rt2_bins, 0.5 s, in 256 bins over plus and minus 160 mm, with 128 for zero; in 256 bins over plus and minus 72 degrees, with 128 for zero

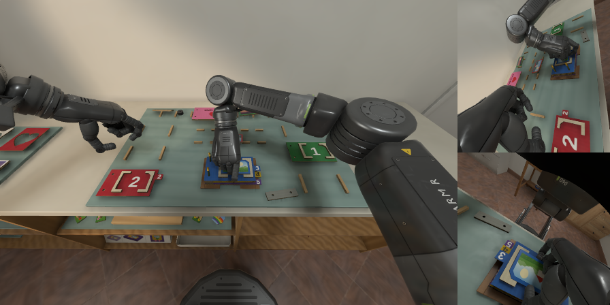R 464 -17 36, 5 -11 -99, -100 3 -5, 31, tips 15 15 108, 16 78 108, 6 45 64, -10 41 58, -22 41 53. L 457 263 146, 0 0 -100, -64 77 0, 18, tips 17 -24 106, 17 -70 107, 7 -43 74, -9 -40 66, -21 -39 60. Base. Head 0 36. Camera 190 2 421, 66 0 -75, 0 -100 0

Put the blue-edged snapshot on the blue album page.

0 128 128 131 128 128 128 164 128 123 130 127 133 131 128 128 128 128 128 128 128 128 128 128 128 128 128 128 128 209 128 128 128 128 128 128 128 128 128 128 128 128 128 128 128 128 128 128 128 128
